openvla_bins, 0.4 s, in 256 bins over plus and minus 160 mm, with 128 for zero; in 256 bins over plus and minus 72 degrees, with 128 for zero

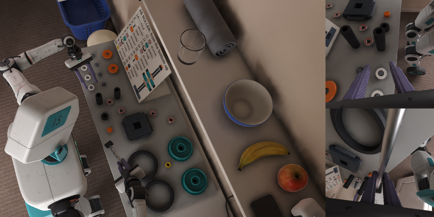R -194 257 1487, -36 -33 87, -80 59 -10, 15. L -382 -132 1665, 28 77 57, -78 53 -34, 52. Base. Camera 1586, 13 -39 -91

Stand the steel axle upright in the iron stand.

139 97 128 145 144 86 1 128 128 128 128 128 128 103 128 128 128
